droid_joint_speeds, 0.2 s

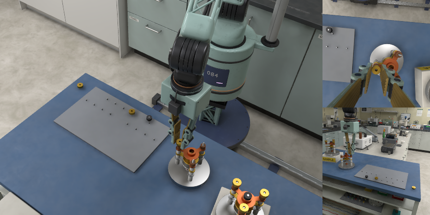R joints -1 32 92 0 56 -162, 828 12 1014, 0 0 -100, 30 95 0, 24. Torso joints 27. Base. Camera 1555 172 1939, -65 -21 -73, -34 94 4

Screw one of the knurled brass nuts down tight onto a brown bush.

[0.00, 0.00, 0.01, 0.00, -0.01, 1.44, 1.00, 0.000, 0.000, 0.000, 0.00]
